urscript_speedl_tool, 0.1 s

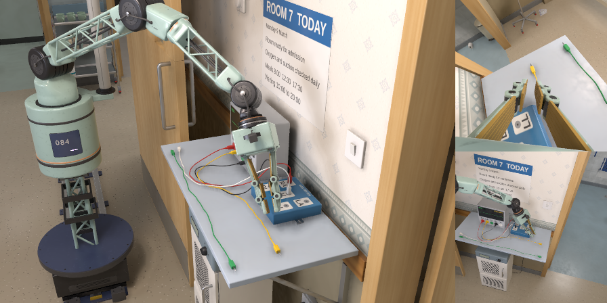R 116 785 1163, 19 82 -53, -93 33 17, 21. Camera 883, -1 46 89, 100 2 0

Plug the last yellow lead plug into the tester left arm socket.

speedl(in_tool([0.057, -0.002, 0.088, 0.06, 0.54, -0.82]), a=5)
rq_move(225)
